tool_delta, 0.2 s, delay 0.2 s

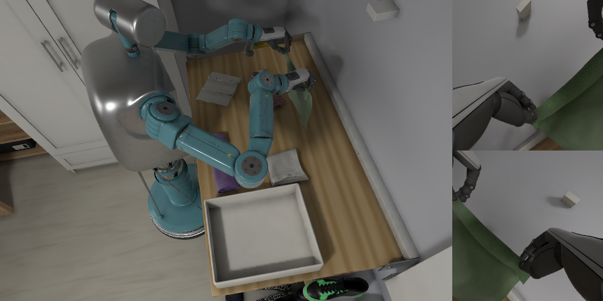R 197 832 784, 41 89 21, 82 -46 34, 1, tips 16 41 123, 22 57 125, 5 57 125. L 150 834 1001, 46 88 9, -86 47 -18, 0, tips 16 -39 125, 22 -54 126, 4 -54 127. Base. Camera 1915, -9 84 54, 99 11 0

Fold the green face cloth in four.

R497498498500500500499t502518492i499487495m500493497 L503501497500500500499t503474489i497519492m501511494 B421450460
